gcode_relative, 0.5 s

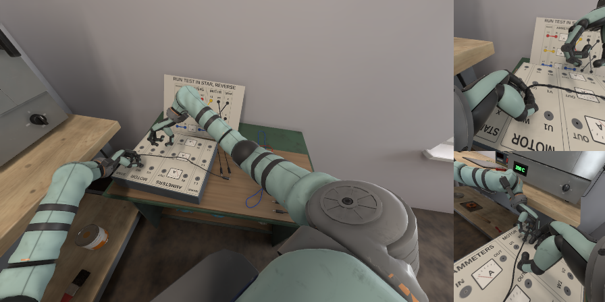R 579 -107 174, -40 25 -88, 53 85 0, 12, tips 14 22 90, 14 57 92, 5 37 63. L 610 -21 111, -16 -74 -66, -98 21 1, 0, tips 15 -33 90, 17 -41 90, 6 -38 53. Base. Head -36 41. Camera 142 -50 612, 50 -44 -75, -57 -81 9

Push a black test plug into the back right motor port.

T1 G91 G1 X0.0 Y0.0 Z0.0 A0.0 B0.0 C0.0 S12.0
T2 G91 G1 X0.7 Y-0.4 Z-2.9
